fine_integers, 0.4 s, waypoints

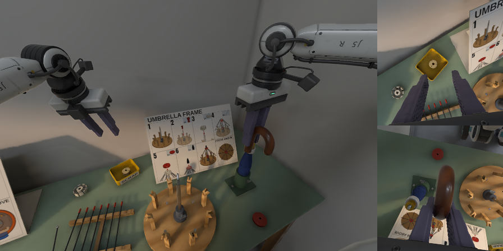R 390 -373 305, 0 0 -100, 0 100 0, 22. L 658 -3 286, 28 -22 -94, -45 -89 7, 45. Base. Camera 148 -42 601, 74 -38 -56, -46 -89 0
39044,-37280,30538,0,31407,-45,2163,65812,-312,28555,28747,-6689,4894,4465,0,0,0

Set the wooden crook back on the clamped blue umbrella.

40835,-40226,30566,-1,31415,-62,0,65848,-247,28547,28752,-6683,4898,4465,12,6,6
